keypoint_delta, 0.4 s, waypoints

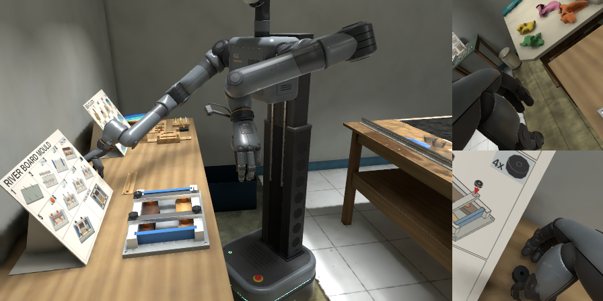R -538 554 1135, 0 99 -16, -100 0 -5, 44, tips 17 17 124, 26 76 125, 6 77 125, -13 40 66. L 36 372 801, 0 100 0, -21 0 98, 41, tips 17 -18 123, 26 -75 124, 6 -75 124, -13 -40 66. Base. Camera 590, -1 36 93, 100 2 0

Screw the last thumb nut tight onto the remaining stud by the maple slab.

R500517501494500499503499499t500500500i500500500m500500500r500500500 L500500500501500496499500504t500500500i500499500m500499500r500500500 B500500500
